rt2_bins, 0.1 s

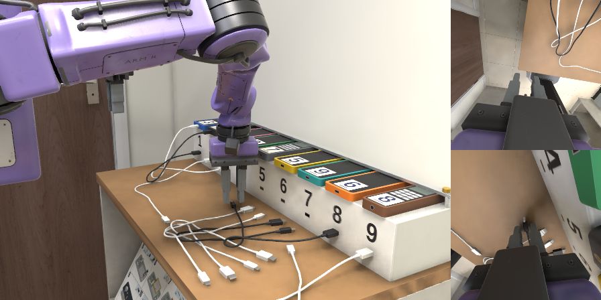R 510 -17 28, 0 0 -100, 94 -34 0, 20. L 364 333 172, 0 0 -100, 0 -100 0, 26. Base. Camera 73 -811 387, 45 85 -27, 88 -47 0

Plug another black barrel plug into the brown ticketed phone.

0 128 128 126 128 128 128 201 128 128 128 128 128 128 185 128 128 128
